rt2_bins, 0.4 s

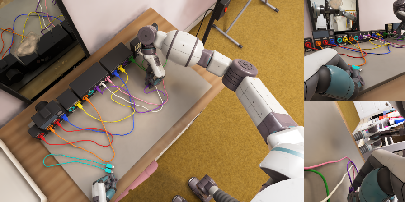R 690 -209 60, -1 57 -82, -100 3 3, 0, tips 22 46 153, 24 71 155, 9 56 78. L 484 238 -6, 14 -55 -82, -94 18 -29, 0, tips 46 -80 126, 29 -56 79, 8 -50 80. Base. Camera 374 84 1095, 22 -22 -95, -70 -71 0

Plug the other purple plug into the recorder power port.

0 128 137 109 127 129 136 255 127 126 129 127 130 130 128 128 128 128 128 128 128 128 128 255 128 128 128 128 128 128 128 128 128 128 128 128
